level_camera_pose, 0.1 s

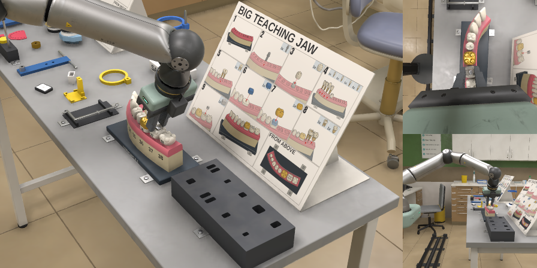R -96 705 1083, -27 91 32, 76 0 65, 20. Camera 809, 0 56 83, 100 0 0
R476676521473591532576500565020

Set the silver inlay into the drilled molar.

R476675521473591532576500565020
